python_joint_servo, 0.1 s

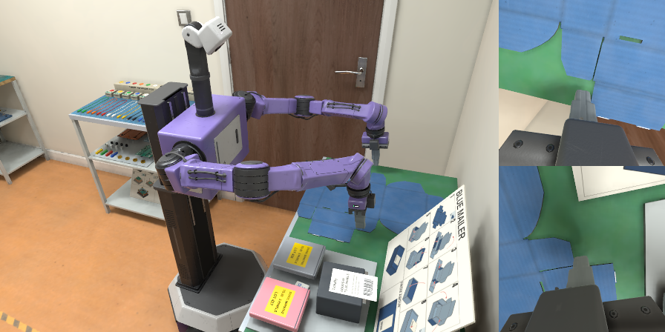R joints 105 16 66 72 -51 -85 77, 608 -64 825, 14 0 -99, -1 -100 0, 0. L joints 68 48 121 81 -72 -116 -25, 608 320 825, 14 0 -99, -99 1 -14, 0. Torso joints 623. Base. Camera 674 -981 1641, -36 75 -55, 92 39 -7
right.servo_j([1.836, 0.271, 1.143, 1.249, -0.894, -1.479, 1.348])
right.gripper.move(0.000)
left.servo_j([1.194, 0.838, 2.108, 1.407, -1.253, -2.020, -0.444])
left.gripper.move(0.000)
torso.move(0.623)
base.move(0.000, 0.000, 0.000)

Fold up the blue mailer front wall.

right.servo_j([1.808, 0.264, 1.124, 1.249, -0.926, -1.435, 1.341])
left.servo_j([1.157, 0.840, 2.104, 1.406, -1.296, -1.966, -0.474])
